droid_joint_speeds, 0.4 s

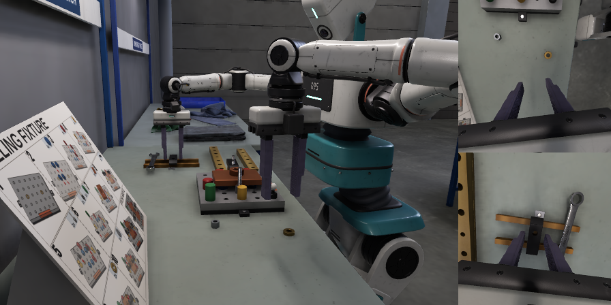R joints 92 49 -94 79 -88 88 122, 537 -334 35, 0 0 -100, 100 -5 0, 44. L joints 137 72 -124 124 -73 92 145, 348 320 128, 0 0 -100, -99 -12 0, 52. Torso joints 332. Base. Camera 575 950 372, -18 -95 -25, -98 19 2

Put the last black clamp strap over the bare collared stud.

[-0.02, 0.00, -0.01, 0.00, -0.01, -0.03, 0.00, 0.65, 0.00, 0.00, 0.00, 0.00, 0.00, 0.00, 0.00, 0.60, 0.000, 0.000, 0.000, 0.000]
